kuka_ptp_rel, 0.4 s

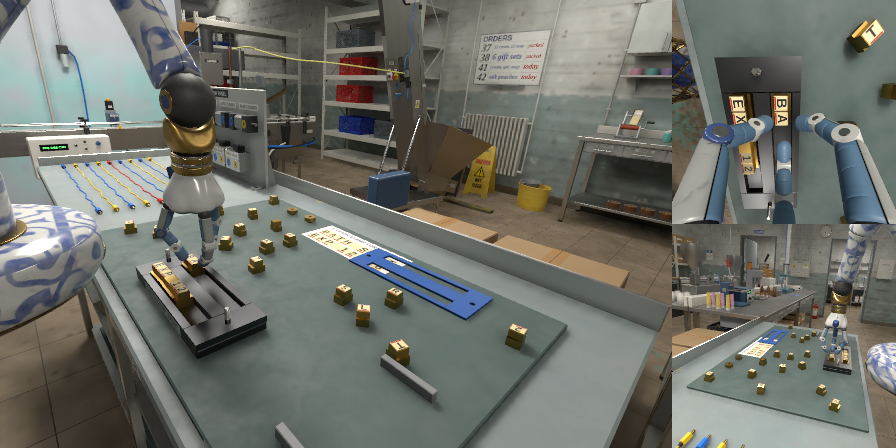R joints -34 36 -60 138 62 43 -47, 365 -69 70, 0 12 -99, 87 -48 -5, 29, tips 0 -23 146, 20 11 147, -19 11 146. Torso joints 589. Base. Camera 178 -646 346, 61 71 -35, 77 -64 4

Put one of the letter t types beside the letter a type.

PTP_REL {A1 9.99, A2 9.40, A3 -3.54, A4 -11.07, A5 0.42, A6 9.14, A7 17.28}
GRIP(29.7)
